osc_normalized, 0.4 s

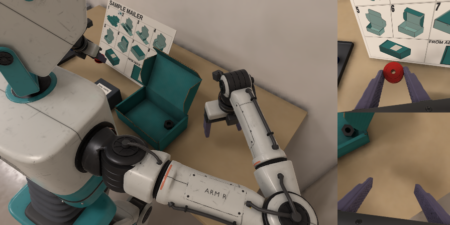R 382 -364 141, 18 0 -98, 63 -76 11, 100. L 496 281 112, 54 17 -83, 12 -99 -12, 47. Base. Camera -92 -424 790, 54 31 -78, 49 -87 0

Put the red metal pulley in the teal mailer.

[0.000, 0.000, 0.000, 0.000, 0.000, 0.000, -0.56, -0.272, -0.655, 0.079, -0.005, 0.013, -0.089, 0.43, 0.000, 0.000, 0.000]
